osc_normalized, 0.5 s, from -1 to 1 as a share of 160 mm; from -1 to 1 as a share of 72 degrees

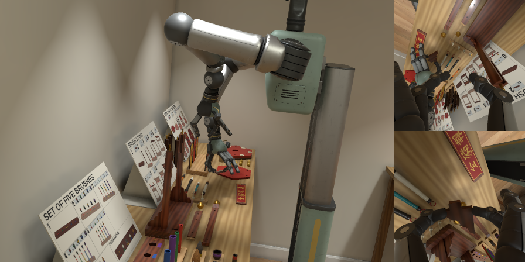R 277 -193 119, -27 26 -93, -82 44 37, 41, tips 0 -30 129, 23 79 144, 0 28 131, -23 78 145. L 348 -53 325, 10 -17 -98, 88 48 0, 34, tips 0 27 145, 23 -103 129, 0 -25 147, -23 -103 129. Base. Camera 158 1508 743, 13 -96 -25, -98 -16 9

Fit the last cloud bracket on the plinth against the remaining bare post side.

[0.140, 0.192, 0.275, 0.269, -0.043, 0.435, 0.58, 0.000, 0.000, 0.000, 0.000, 0.000, 0.000, 0.000, 0.000, 0.000, 0.000, 0.000, 0.000, -0.085, -0.090, 0.004, 0.008, -0.013, -0.513, 0.45, 0.000, 0.000, 0.000, 0.000, 0.000, 0.000, 0.000, 0.000, 0.000, 0.000, 0.000, 0.000, 0.000, 0.000, 0.000]
